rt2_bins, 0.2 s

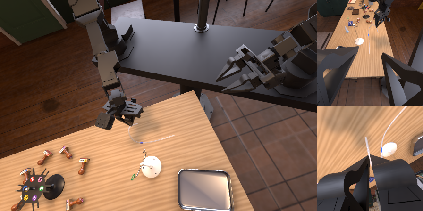R 509 -132 942, 34 14 -93, -3 99 14, 3. L 349 163 1101, 52 -67 -53, -85 -45 -26, 47. Camera 615 123 1495, -35 -28 -90, -33 93 -16

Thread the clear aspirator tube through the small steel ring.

0 133 131 138 161 139 77 255 166 115 117 148 118 120 102
